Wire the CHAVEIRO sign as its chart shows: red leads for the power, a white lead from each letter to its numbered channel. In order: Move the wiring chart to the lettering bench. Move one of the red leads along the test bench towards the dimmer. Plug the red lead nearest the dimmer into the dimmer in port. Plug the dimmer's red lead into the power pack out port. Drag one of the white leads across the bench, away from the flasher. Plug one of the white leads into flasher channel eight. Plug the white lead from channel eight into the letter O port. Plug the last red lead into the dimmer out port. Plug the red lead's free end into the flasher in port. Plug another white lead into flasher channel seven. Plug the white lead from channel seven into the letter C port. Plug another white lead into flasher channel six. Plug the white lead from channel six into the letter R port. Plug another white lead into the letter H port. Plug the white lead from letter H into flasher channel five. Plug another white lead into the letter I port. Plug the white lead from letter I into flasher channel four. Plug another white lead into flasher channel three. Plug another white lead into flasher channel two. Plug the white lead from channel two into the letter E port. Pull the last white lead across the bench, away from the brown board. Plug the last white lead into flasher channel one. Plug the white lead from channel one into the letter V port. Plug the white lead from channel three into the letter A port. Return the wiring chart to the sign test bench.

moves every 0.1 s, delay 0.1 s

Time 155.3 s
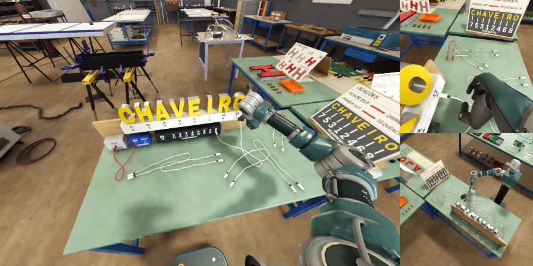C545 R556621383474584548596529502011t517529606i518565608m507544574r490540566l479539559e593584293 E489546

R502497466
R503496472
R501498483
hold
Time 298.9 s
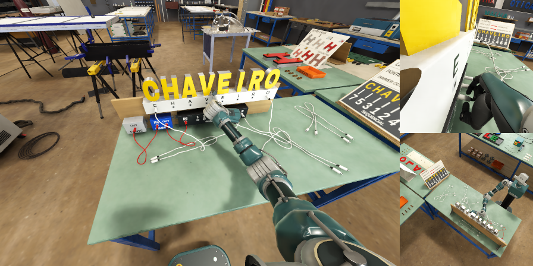C545 R542628400511586549599485505010t515529606i517565608m506544567r490543558l477541553e552610305 E489546

Rt502500500m500500505r501497504l501498505
Rm500501504r500499505
R500499498i500499499
R500498498r500500502l501500502
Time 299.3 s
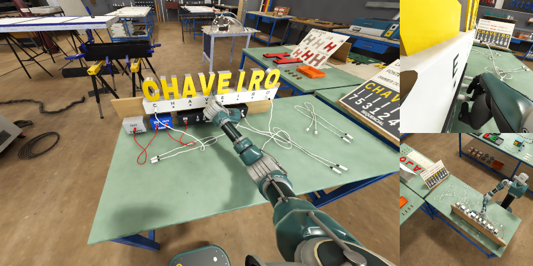C545 R542628400511586549599484505011t517529606i517566608m506543573r490540564l478539558e552610305 E489546

R500497496i500499500r500500501
R499487489
R499477480
R500472472
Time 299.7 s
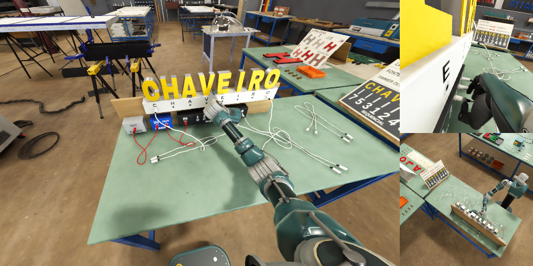C546 R542624397511586549599485505011t517529606i517565608m506544574r490540566l479539560e553610304 E489546

R501473468e517500494
R502475468500500499500e512503493
R502476469500499499500e484523485
R503477467e459536478
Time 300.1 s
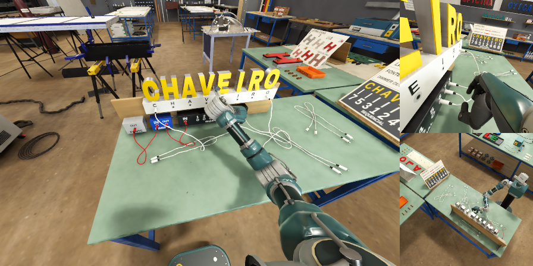C545 R542613385511586550599484505011t517529606i517565608m506544574r490540566l479539560e558611301 E489546

R505479463e453534476
R506481461e459525478
R507484462e466519481
R500501500500500500500
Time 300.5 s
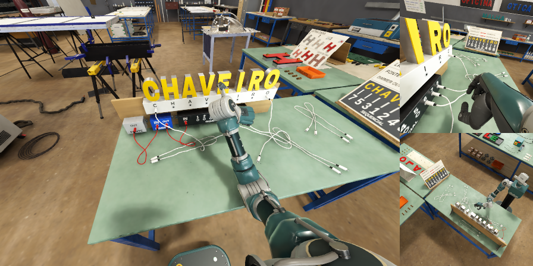C545 R544605372510586550599485506011t517529606i517565608m506544574r490540566l479539560e542625293 E489546

hold
R500498499
hold
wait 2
R499497499
